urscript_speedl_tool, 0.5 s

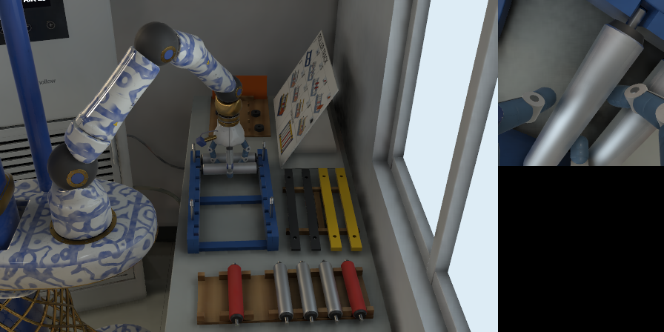R -51 1027 1480, 0 100 0, -5 0 100, 54, tips 0 -34 146, 31 17 147, -32 16 147. Base. Camera 1071, 0 57 82, 100 0 0

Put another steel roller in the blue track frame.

speedl(in_tool([-0.020, -0.071, -0.102, 0.00, 0.00, 0.24]), a=5)
rq_move(163)
set_thumb([0.000, 0.000, 0.000])
set_index([-0.004, -0.002, -0.001])
set_middle([0.004, 0.000, 0.000])
set_base([0.000, 0.000, 0.000])
